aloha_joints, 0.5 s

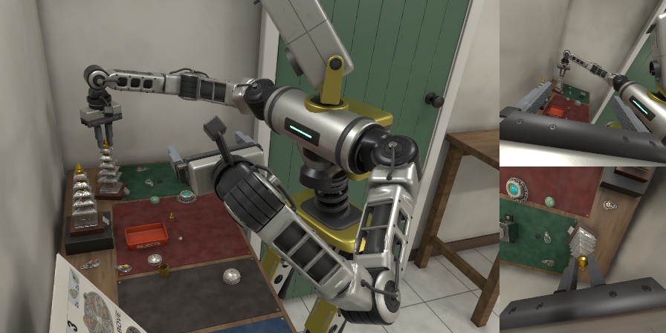R joints 52 78 -40 76 -101 102 -106, 395 -558 182, -2 0 -100, 98 18 -2, 19. L joints 58 31 -20 92 -50 84 -35, 419 89 441, -25 -97 -7, -96 24 12, 110. Torso joints 422. Base. Camera 763 656 750, -54 -70 -46, -81 59 6
[1.021, 0.541, -0.347, 1.614, -0.868, 1.468, -0.616, 1.00, 0.916, 1.358, -0.701, 1.334, -1.756, 1.778, -1.856, 0.18, 0.422, 0.000, 0.000, 0.000]

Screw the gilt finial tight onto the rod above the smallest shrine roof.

[1.023, 0.540, -0.349, 1.612, -0.869, 1.468, -0.616, 1.00, 0.887, 1.348, -0.669, 1.326, -1.765, 1.782, -0.759, 0.00, 0.422, 0.000, 0.000, 0.000]
